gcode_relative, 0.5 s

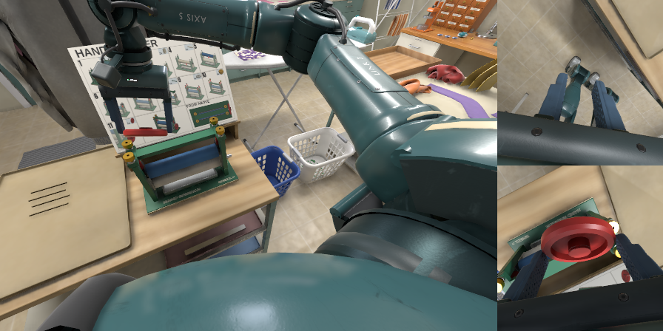R 507 -66 287, -1 19 -98, 36 92 17, 85. L 334 299 287, 0 1 -100, 46 -89 -1, 32. Base. Head -35 48. Camera 94 -45 547, 55 -39 -74, -58 -82 0

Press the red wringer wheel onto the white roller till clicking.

T1 G91 G1 X-1.7 Y-110.8 Z-0.3 A11.9 B16.6 C-25.7 S75.4
